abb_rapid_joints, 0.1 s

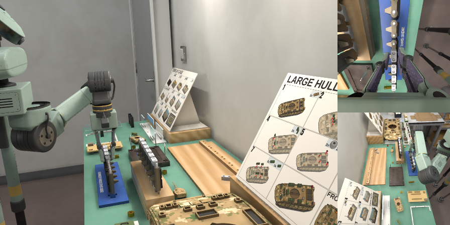R joints -54 104 58 141 56 98 -4, 458 -92 912, 0 0 -100, -100 1 0, 22. Torso joints 566. Base. Camera 412 -1143 1275, 24 95 -22, 96 -26 -6
MoveAbsJ [-54.0,103.7,57.5,141.4,55.8,98.2,-3.5], vmax, fine, tool0;
g_MoveTo 21.8;
Set_torso [565.8];
Set_base [0.0,0.0,0.0];

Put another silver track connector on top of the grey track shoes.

MoveAbsJ [-54.0,104.0,56.8,140.9,55.1,98.6,-3.4], vmax, fine, tool0;
Set_base [0.0,-0.2,0.0];
